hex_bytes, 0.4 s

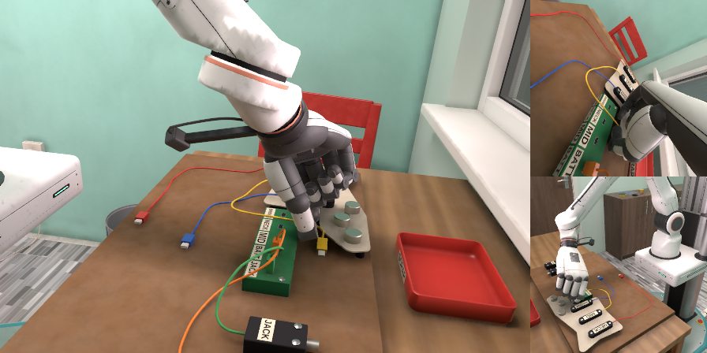R 92 315 549, 37 93 -7, 21 -1 98, 7, tips 24 47 155, 25 87 157, 9 62 105, -14 57 94, -31 55 84. Base. Camera 1106, 2 40 92, 100 -6 0

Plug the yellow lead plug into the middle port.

80C800816800800800F638018247FA8067E9801800800800800800800800800800800800800
